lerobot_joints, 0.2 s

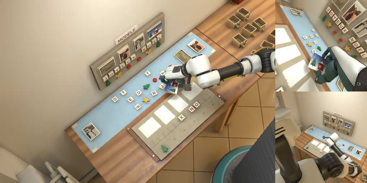R joints -2 40 110 15 -76 45, 435 -445 80, 0 0 -100, 85 -52 0, 32, tips 15 15 110, 16 79 112, 6 45 63, -10 43 56, -22 41 51. Torso joints 370. Base. Camera 623 213 1298, -2 -48 -88, -98 19 -8
{"j1.pos": -1.6, "j2.pos": 40.3, "j3.pos": 110.5, "j4.pos": 15.3, "j5.pos": -75.9, "j6.pos": 45.4, "grip.pos": 33, "thumb_x.pos": 15.2, "thumb_y.pos": 15.2, "thumb_z.pos": 110.2, "index_x.pos": 16.0, "index_y.pos": 78.8, "index_z.pos": 111.9, "middle_x.pos": 6.4, "middle_y.pos": 44.6, "middle_z.pos": 62.9, "ring_x.pos": -9.9, "ring_y.pos": 43.3, "ring_z.pos": 55.9, "little_x.pos": -21.8, "little_y.pos": 41.5, "little_z.pos": 50.6, "t1.pos": 370.4, "forward.pos": 0.0, "left.pos": 0.0, "turn_left.pos": 0.0}

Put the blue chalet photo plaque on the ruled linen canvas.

{"j1.pos": -7.9, "j2.pos": 38.2, "j3.pos": 116.9, "j4.pos": 6.3, "j5.pos": -83.3, "j6.pos": 60.4, "grip.pos": 17, "thumb_x.pos": 15.6, "thumb_y.pos": 28.8, "thumb_z.pos": 106.5, "index_x.pos": 17.0, "index_y.pos": 66.8, "index_z.pos": 109.4, "middle_x.pos": 6.4, "middle_y.pos": 44.7, "middle_z.pos": 62.8, "ring_x.pos": -10.2, "ring_y.pos": 42.8, "ring_z.pos": 55.4, "little_x.pos": -21.4, "little_y.pos": 41.5, "little_z.pos": 50.6, "t1.pos": 370.4, "forward.pos": -0.2, "left.pos": 0.0, "turn_left.pos": 0.0}
